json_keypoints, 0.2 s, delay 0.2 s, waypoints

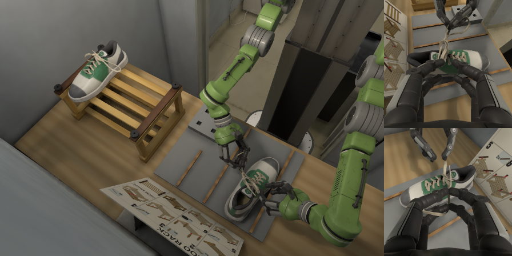R 515 -43 136, 39 64 -67, 88 -47 7, 0, tips 18 -5 144, 18 8 143, -18 7 145, -18 -5 142. L 554 85 134, -18 -69 -70, -97 26 0, 12, tips 19 14 146, 18 -14 147, -18 -20 147, -18 19 147. Base. Camera 880 50 1024, -39 -30 -87, -55 84 -4
{"right": {"points": [468.8, -119.0, 216.2, 506.2, -38.1, 135.2, 523.8, -47.4, 136.5], "thumb": [18.4, -4.8, 144.3], "index": [18.4, 8.0, 143.0], "middle": [-18.4, 6.6, 144.6], "ring": [-18.4, -4.7, 142.0]}, "left": {"points": [576.0, 168.4, 218.1, 538.7, 89.5, 134.1, 569.6, 81.3, 134.2], "thumb": [18.8, 14.0, 146.5], "index": [18.4, -14.0, 146.8], "middle": [-18.4, -19.7, 146.9], "ring": [-18.4, 19.5, 147.0]}, "base": [0.0, 0.0, 0.000]}

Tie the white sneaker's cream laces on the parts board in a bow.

{"right": {"points": [469.0, -119.1, 216.2, 506.2, -38.1, 135.2, 523.8, -47.4, 136.5], "thumb": [18.3, 4.3, 139.7], "index": [18.4, -3.6, 137.1], "middle": [-18.4, -2.9, 140.1], "ring": [-18.4, 1.5, 139.5]}, "left": {"points": [574.4, 168.0, 219.7, 537.8, 89.3, 135.3, 569.1, 81.4, 135.3], "thumb": [18.9, 14.2, 146.5], "index": [18.4, -14.3, 147.0], "middle": [-18.4, -20.4, 146.1], "ring": [-18.4, 20.2, 147.8]}, "base": [0.2, 0.3, 0.000]}
